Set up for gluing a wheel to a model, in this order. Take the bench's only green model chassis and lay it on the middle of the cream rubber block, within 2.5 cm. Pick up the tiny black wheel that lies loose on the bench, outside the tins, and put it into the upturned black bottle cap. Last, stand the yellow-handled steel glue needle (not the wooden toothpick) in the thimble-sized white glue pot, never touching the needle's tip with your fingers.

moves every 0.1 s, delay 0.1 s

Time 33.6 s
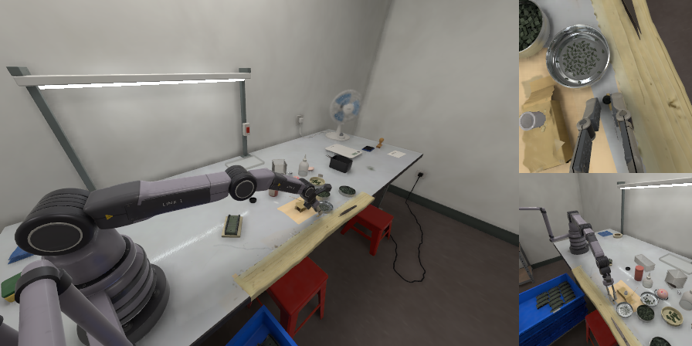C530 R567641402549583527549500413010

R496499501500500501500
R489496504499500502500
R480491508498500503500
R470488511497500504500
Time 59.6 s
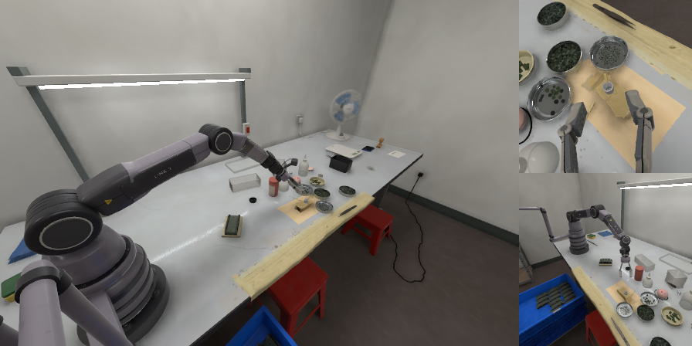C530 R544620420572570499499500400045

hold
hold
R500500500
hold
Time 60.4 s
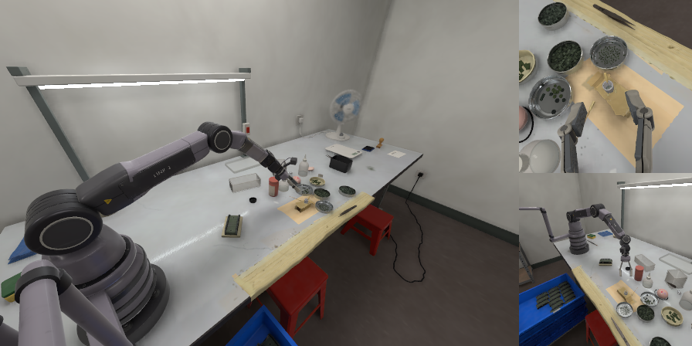C530 R544619421572570499499500400045

hold
hold
hold
hold
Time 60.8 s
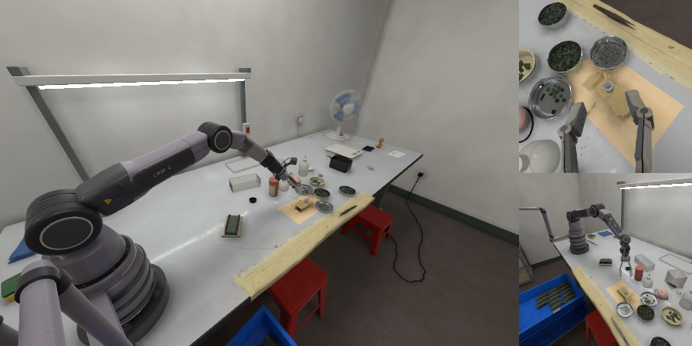C530 R544619421572570499499500400045

hold
hold
hold
hold
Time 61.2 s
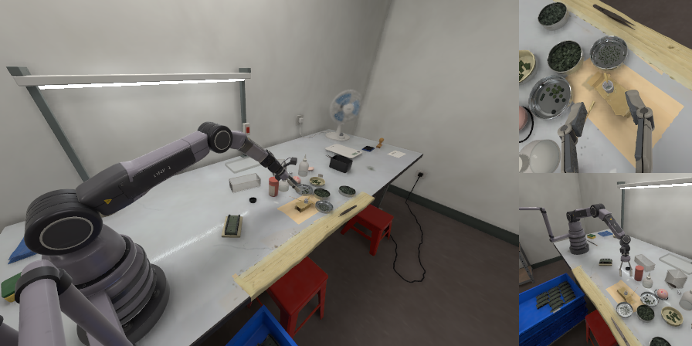C530 R544619421572570499499500400045

done
